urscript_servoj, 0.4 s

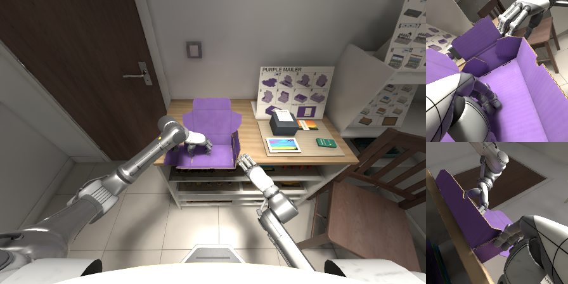R joints -17 19 -26 108 -20 7 6, 505 -153 842, 82 18 -54, 36 56 74, 80, tips 11 3 134, 24 97 135, 6 100 135, -12 100 131. L joints 30 27 -37 103 57 -73 -24, 584 66 838, 0 -1 -100, -27 96 -1, 58, tips 13 -14 134, 25 -88 135, 7 -87 135, -11 -89 131. Torso joints 777. Base. Head 0 50. Camera 128 -1 1472, 64 0 -77, 0 -100 0
servoj([-0.2927, 0.3321, -0.4623, 1.8870, -0.3469, 0.1232, 0.1043]) # right
rq_move(59) # right
set_thumb([0.011, 0.003, 0.134]) # right
set_index([0.024, 0.097, 0.135]) # right
set_middle([0.006, 0.100, 0.135]) # right
set_ring([-0.012, 0.100, 0.131]) # right
servoj([0.5315, 0.4663, -0.6386, 1.7986, 0.9882, -1.2760, -0.4181]) # left
rq_move(113) # left
set_thumb([0.013, -0.014, 0.134]) # left
set_index([0.025, -0.088, 0.135]) # left
set_middle([0.007, -0.087, 0.135]) # left
set_ring([-0.011, -0.089, 0.131]) # left
set_torso([0.777])
set_base([0.000, 0.000, 0.0000])
set_head([0.0023, 0.8708])

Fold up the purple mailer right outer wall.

servoj([-0.2120, 0.3827, -0.6310, 2.0700, -0.4367, -0.4130, 0.1345]) # right
rq_move(51) # right
set_thumb([0.010, 0.003, 0.134]) # right
set_index([0.025, 0.104, 0.135]) # right
set_middle([0.006, 0.099, 0.135]) # right
servoj([0.5193, 0.4640, -0.6371, 1.7805, 1.0009, -1.2543, -0.4441]) # left
rq_move(117) # left
set_thumb([0.013, -0.017, 0.135]) # left
set_middle([0.007, -0.091, 0.136]) # left
set_base([0.000, 0.000, -0.0003])
set_head([0.0048, 0.8697])
